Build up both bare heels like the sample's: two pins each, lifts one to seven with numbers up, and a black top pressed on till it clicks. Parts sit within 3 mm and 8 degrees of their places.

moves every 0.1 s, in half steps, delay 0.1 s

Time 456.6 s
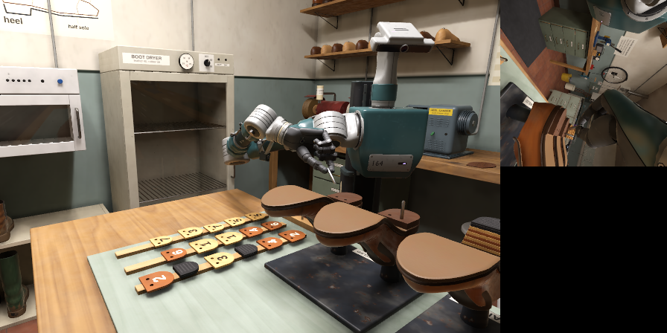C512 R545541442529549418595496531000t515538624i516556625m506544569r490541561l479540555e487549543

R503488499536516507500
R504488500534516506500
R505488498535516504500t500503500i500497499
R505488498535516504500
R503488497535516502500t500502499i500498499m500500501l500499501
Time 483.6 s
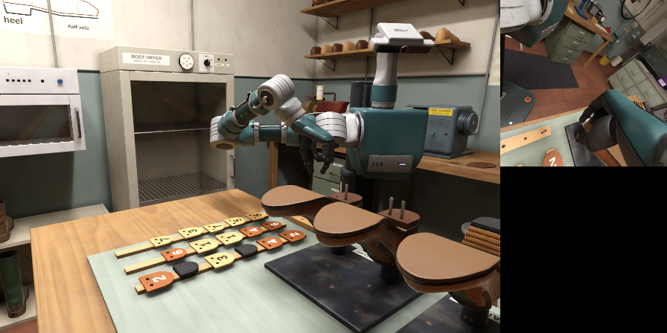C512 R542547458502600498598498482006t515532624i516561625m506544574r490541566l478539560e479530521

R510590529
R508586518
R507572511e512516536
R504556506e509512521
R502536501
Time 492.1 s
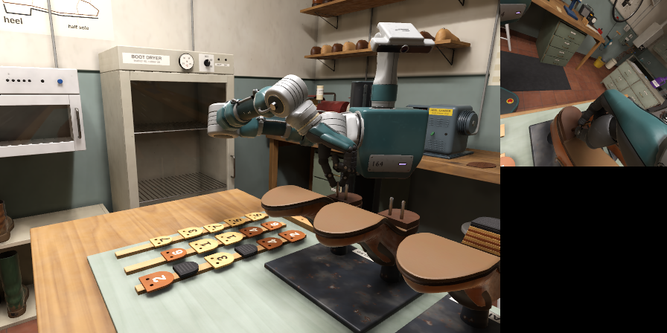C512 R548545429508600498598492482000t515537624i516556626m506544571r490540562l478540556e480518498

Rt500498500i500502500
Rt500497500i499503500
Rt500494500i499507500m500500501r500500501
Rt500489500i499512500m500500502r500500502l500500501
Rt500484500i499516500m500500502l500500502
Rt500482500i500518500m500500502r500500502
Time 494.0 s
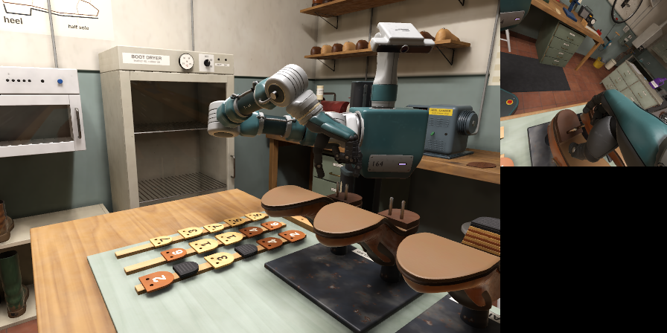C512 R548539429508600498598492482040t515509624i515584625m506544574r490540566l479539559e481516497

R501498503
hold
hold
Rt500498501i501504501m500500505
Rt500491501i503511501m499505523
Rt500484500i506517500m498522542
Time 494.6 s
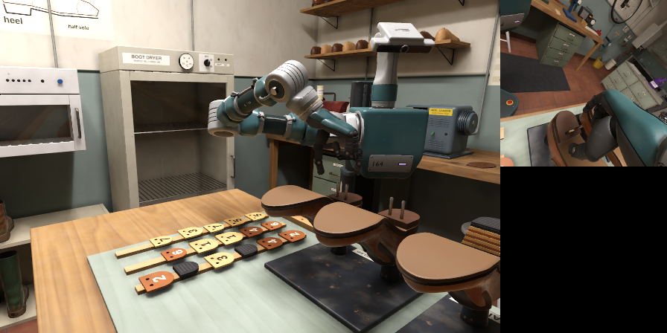C512 R548538429508600498598492482042t515508625i516587626m506543577r490540566l479539559e481516497

Rt500483498i506516498m498554544
Rt500488498i506510498m499552528
Ri503504499m503539508
Rm502517499
hold
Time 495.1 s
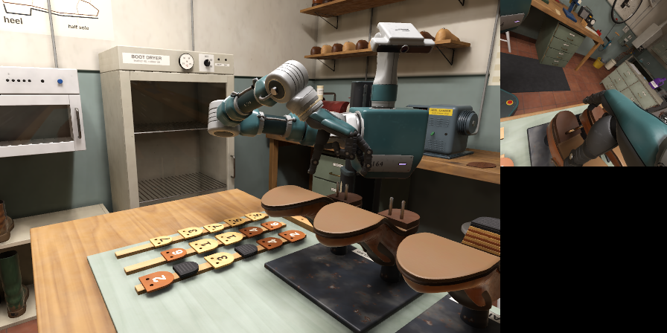C512 R548538429508600498598492482096t515489623i523605624m505599627r490540566l479539559e481516497

R499500502t500502501i500497501m500498500
R484500509t500507501i500491501m500491500
R464502517t500513501i500488501m500488500
R442502523500506500500t500513501i500490500m500489500
R425504530499512502500i500491499m500495500
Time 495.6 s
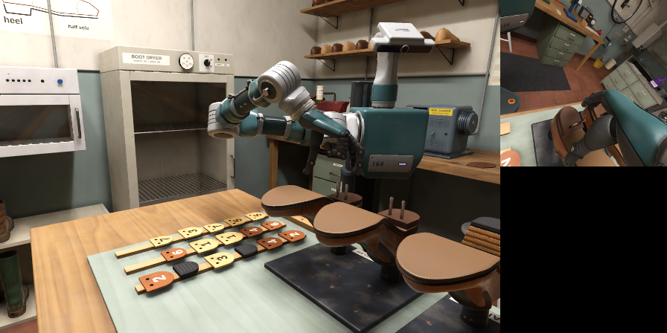C512 R542539431508600498598492482083t515497624i523594626m506595625r490540566l479539559e480518500

R415510533501520503500i500497500m500495500
R411514533501528503500t500502498i500497500m500496500
R415520528501534503500t500497500i500498500
R423526523502534505500t500498500i500497500m500497500r500500498l500500499
R430534517502534505500t500499500i500501500m501500500r499500500l500500501
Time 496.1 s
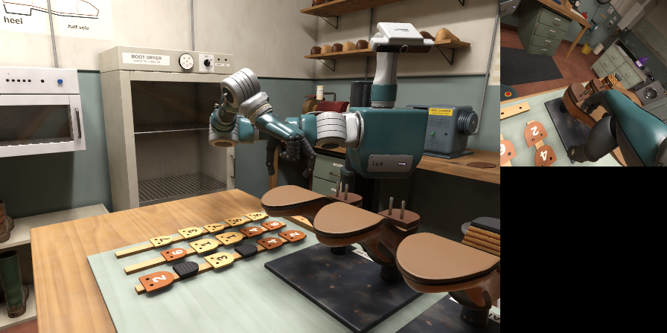C512 R519542439506600497591493459070t515503625i523587626m506588625r490540566l479539559e479527517

R433538514502534505500t500504500i500501500m500499500r500500499l500500499e508536552
R436544511503534503500r500500499
R440548508501534503500r500500498l500500498
R438554507503536503500t500499500m500501500r500500501l500500501
R435558508503534503500t500499500m500499500
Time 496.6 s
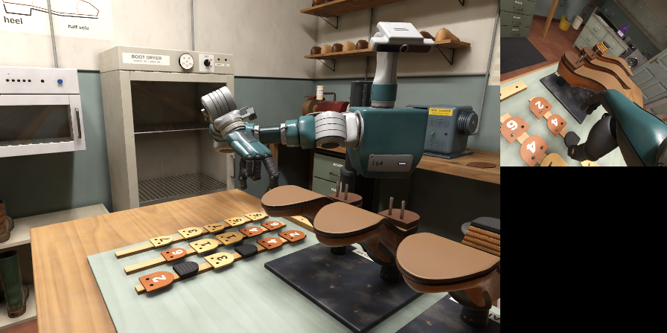C512 R501554441502600498574497433067t515506625i523588626m506587625r490540564l479539558e481535530

R431564507501532503500t500501500i500499500r500501500l501500500
R431570507501528503500t500501500
R447572506501516503500r500500498l500500498e508510520
R464570504t500499500m500501500r500499502l500500501e506512513
R483558500t501500500m501500500r500499502e504508508
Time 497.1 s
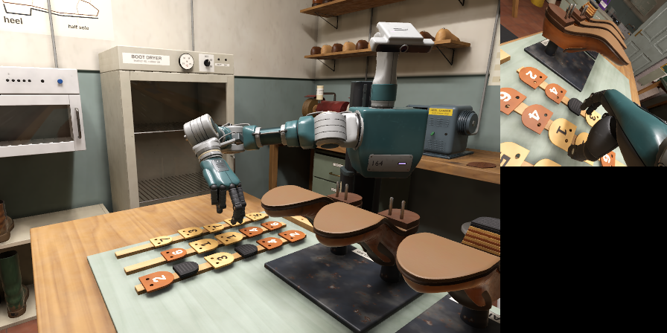C512 R485572443501600500557500418066t515506625i523587626m506586625r490541564l479539558e484538539

R496544500t500501500i500499500r499500500l500500501e501502503
R502524501t500501500m500499500r500501498l500500499e501502503
R502508501l500500498
Rr500500498
Rt500498500i500501500m500501500r500500502l500500502
Rt500501500i500499500m500500499r500500501l500500501
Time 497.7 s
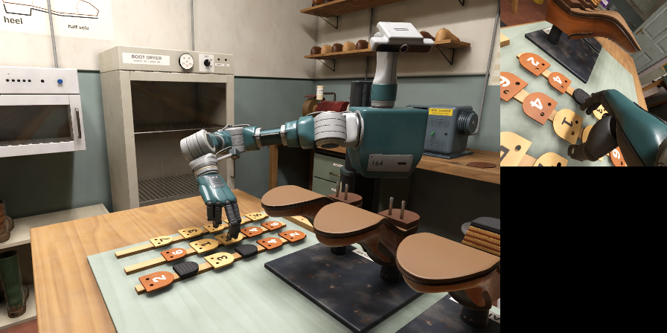C512 R483581443500600500557500418065t515506625i523586626m506586625r490541564l479539558e484539540

Rt500501500r500501500l501500500
Ri500499500r500500498l501500498
R503498499
Ri500502500m500502501r500500502l500500502
Rr500500502l500500502
Rr500500502
hold
R504506501
R505522504
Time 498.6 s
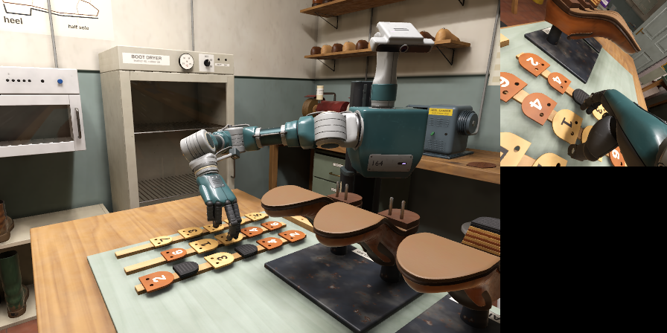C512 R483581443500600500557500418066t515506625i523587626m506587626r490541566l479539559e484539540

R505528504
R503524503
R504514501
R504506501500502500500
R502500501
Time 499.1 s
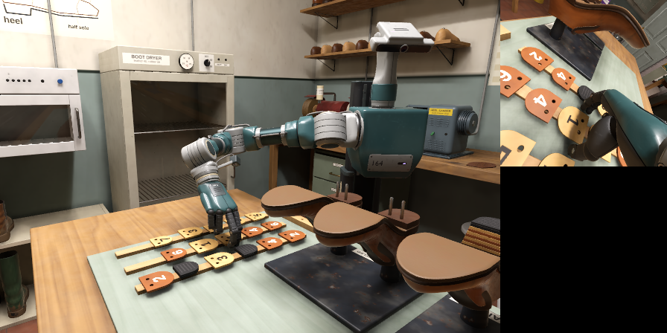C512 R484586443500600500557500418066t515506625i523587626m506587626r490541566l479539559e484539540

hold
hold
Rt500503500i500496500m500495500
hold
Ri500496500m500495500
Rt500502500i500496500m500497500
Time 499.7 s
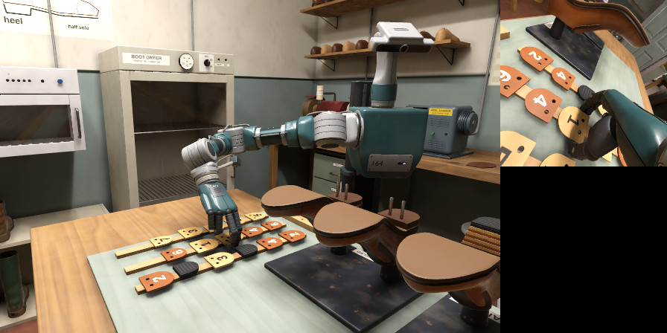C512 R484586443500600500556500417061t515508625i523584626m506584626r490541566l479539559e484539541

Rt500502500
Rt500502500
Rt500498500
Rt500504499i500497499m500497499
Rt500510499i500495499m500494498r500500497l500500498
Rt501514499i500494500m500493499l501500497
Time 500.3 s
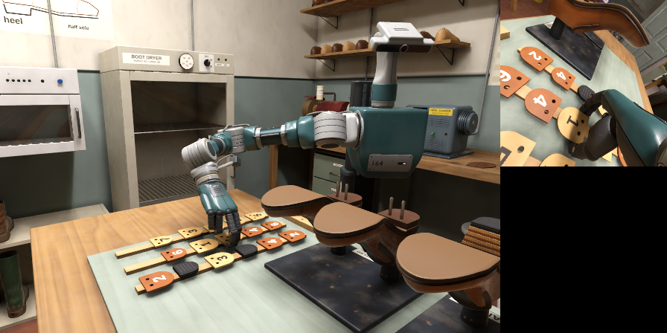C512 R484586443500600500556500417057t515509625i523581625m506581625r490541566l479539559e484539541

R502490501i500494500m500494499r500500497
R504476501t501514499i500491500m500492499r500500497l501501497
R506458500t500513499r500500497
R511442500t500511499i499493499m500493499r500500497l500500498e498504493
R527432497t500509499i499495499m500495499r500500497l500500498
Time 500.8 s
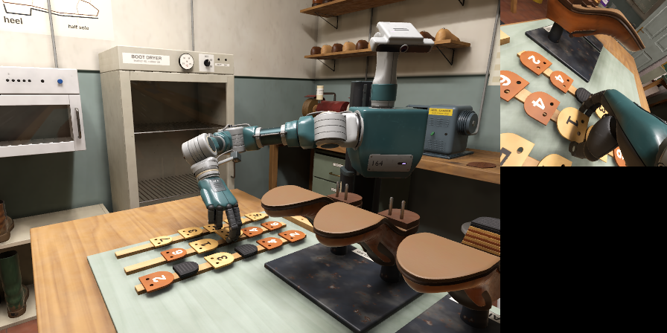C512 R484582443500600500556500417053t515511625i524579626m506579625r490540561l479540555e484539540

R545424493t500507500i499497500m500496500l500500498
R558422492t501506500i500498500m500497500r499501499l500501499
R565420490r499502500
R568422489l500501501
R569422487t500508499i500497499
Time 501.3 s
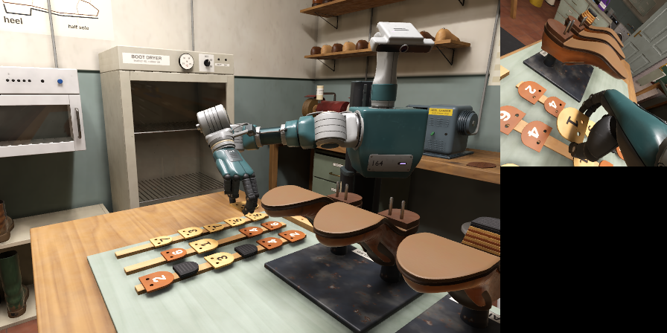C512 R495562441500600500556500417055t515510625i524579626m507579626r490541558l479540553e483537537

R571426486
R575432481t500508500i500496500
R582444475501498498500t500507500
R588456469t500506500i499497500
R586470464
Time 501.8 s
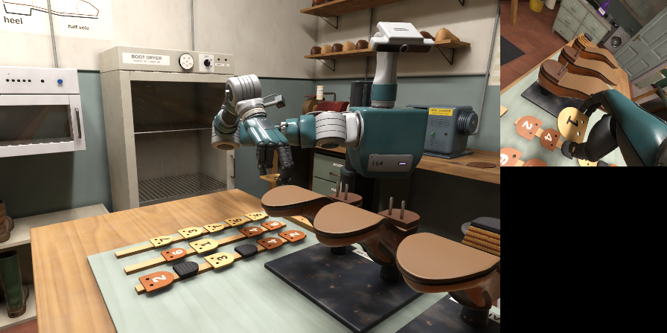C512 R514544436500600500557500418054t515510624i524579626m507579626r490542559l478541554e480530525

R580484463t500505500r500500501
R567492469i500497500
R551498478t501507500
R532500488t501508500i500496500
R515498495t501509500m500496499r500500499l500500499
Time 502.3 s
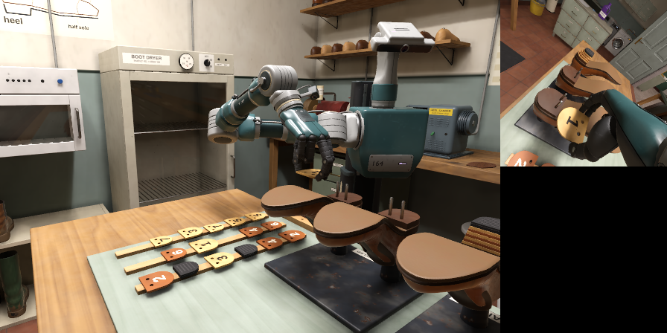C512 R533540427500600500557500418055t515509624i523579626m507579626r490542560l478541554e479523509

R504498500t500508500
hold
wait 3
R501500503t500509499r500501499
hold
hold
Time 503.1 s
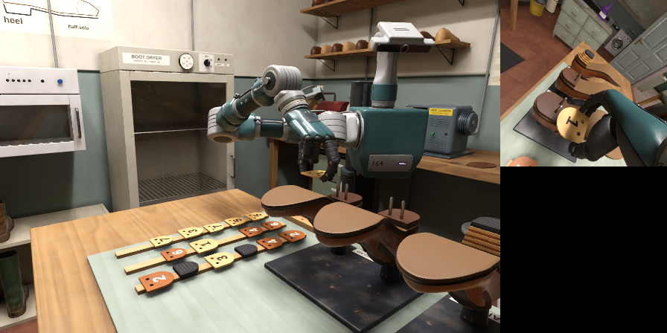C512 R534540426500600500557500418054t516510625i524579626m507579625r490542558l478541553e479522508

Rt500507500
R503498503t500506500i500497499
R506498502t500504500i500498499m500497499r500499501l501500501
R518500502t500505500r500499502
R533502502t500508500i500497500l501499501
